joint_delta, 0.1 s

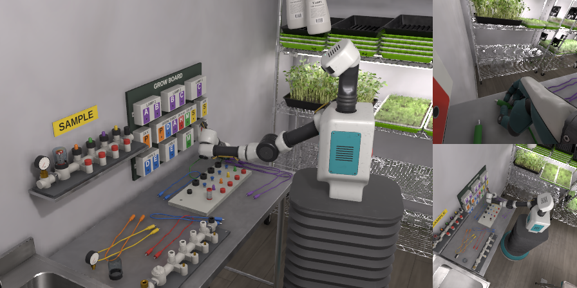R joints 51 9 34 -38 -93 146, 561 -473 -1, 29 -38 -88, -79 -61 0, 1, tips 18 34 106, 19 57 107, 6 43 72, -9 40 64, -20 40 57. Torso joints 341. Base. Camera 38 1513 975, 24 -88 -40, -96 -26 0

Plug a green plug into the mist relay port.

R491497501491510520499t501510495i502489495m500500497r500500497l500500498 B500500500
